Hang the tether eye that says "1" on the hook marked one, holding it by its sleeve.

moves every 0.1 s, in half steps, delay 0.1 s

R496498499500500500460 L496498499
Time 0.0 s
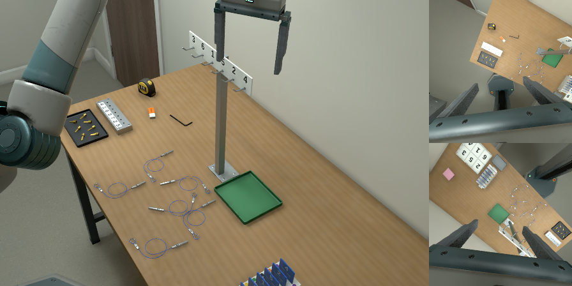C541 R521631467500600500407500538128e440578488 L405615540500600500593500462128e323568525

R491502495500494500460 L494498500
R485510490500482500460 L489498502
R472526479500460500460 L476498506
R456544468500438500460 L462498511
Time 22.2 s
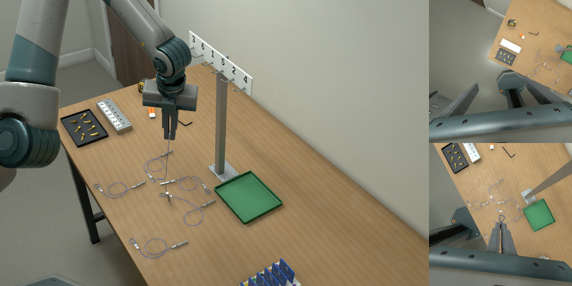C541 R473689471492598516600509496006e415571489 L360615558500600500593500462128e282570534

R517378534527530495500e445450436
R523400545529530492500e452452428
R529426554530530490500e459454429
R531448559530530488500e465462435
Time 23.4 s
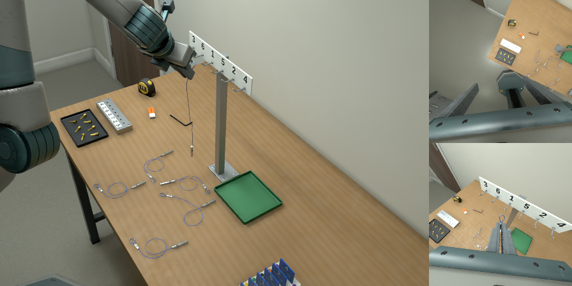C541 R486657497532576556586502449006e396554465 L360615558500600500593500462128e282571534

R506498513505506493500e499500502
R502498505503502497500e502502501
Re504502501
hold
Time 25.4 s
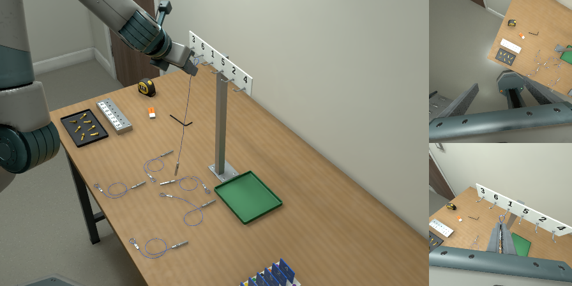C541 R487656501538572558583500445006e395554464 L360615558500600500593500462128e282571534

hold
hold
hold
hold
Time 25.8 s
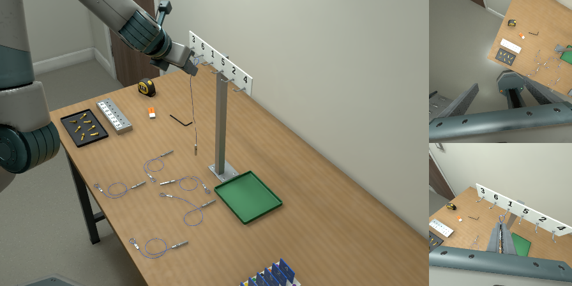C541 R487656501538572558583500445006e395554464 L360615558500600500593500462128e282571534

hold
hold
hold
hold
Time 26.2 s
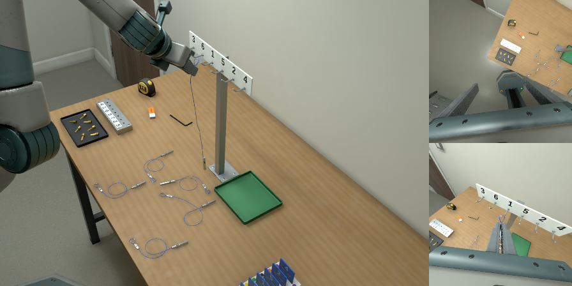C541 R487656501538572558583500445006e395554464 L360615558500600500593500462128e282571534

hold
hold
hold
hold
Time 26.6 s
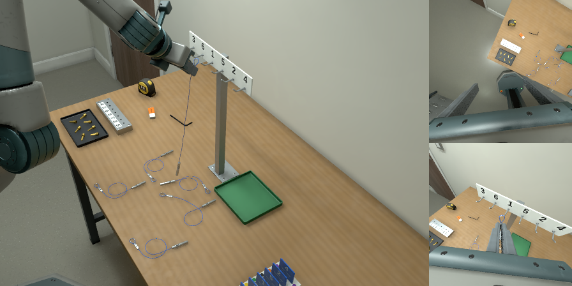C541 R487656501538572558583500445006e395554464 L360615558500600500593500462128e282571534

hold
hold
hold
hold
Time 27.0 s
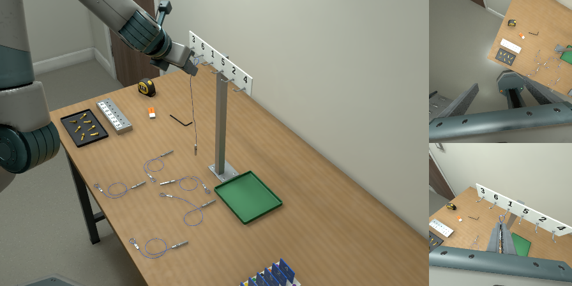C541 R487656501538572558583500445006e395554464 L360615558500600500593500462128e282571534

hold
hold
hold
hold
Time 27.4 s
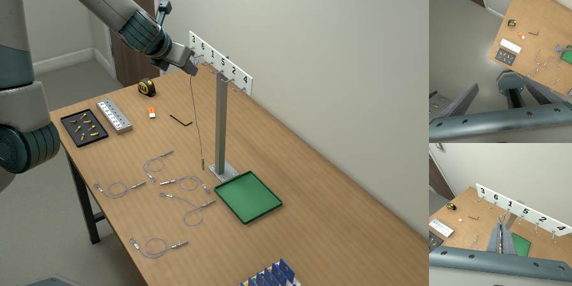C541 R487656501538572558583500445006e395554464 L360615558500600500593500462128e282571534

hold
hold
hold
hold
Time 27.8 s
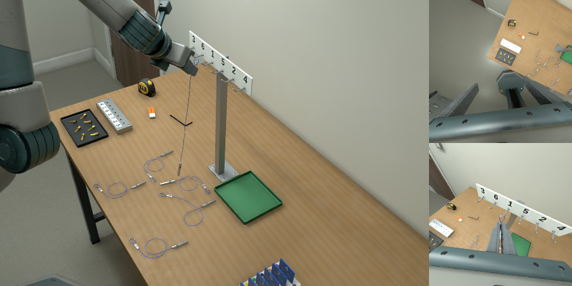C541 R487656501538572558583500445006e395554464 L360615558500600500593500462128e282571534

hold
hold
hold
hold
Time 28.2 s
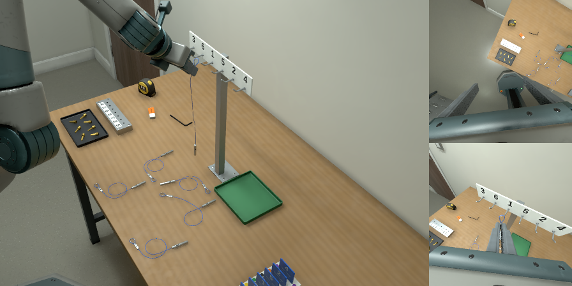C541 R487656501538572558583500445006e395554464 L360615558500600500593500462128e282571534

hold
hold
hold
hold
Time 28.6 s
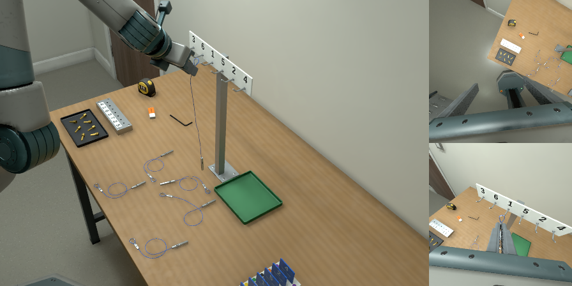C541 R487656501538572558583500445006e395554464 L360615558500600500593500462128e282571534

hold
hold
hold
hold
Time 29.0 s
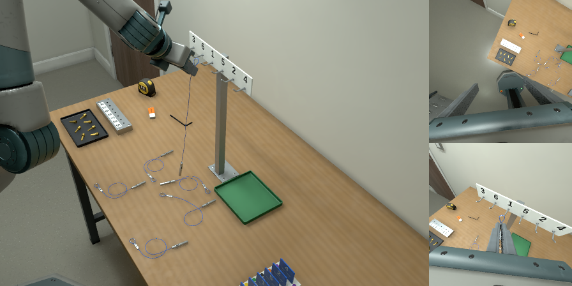C541 R487656501538572558583500445006e395554464 L360615558500600500593500462128e282571534

hold
hold
hold
hold
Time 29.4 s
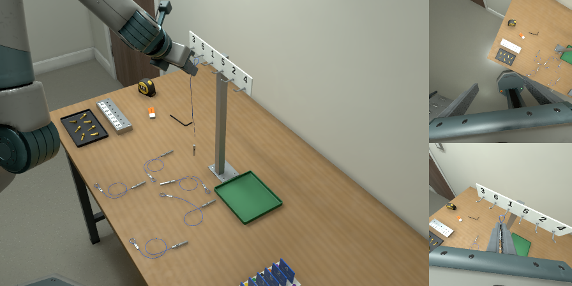C541 R487656501538572558583500445006e395554464 L360615558500600500593500462128e282571534

hold
hold
hold
hold
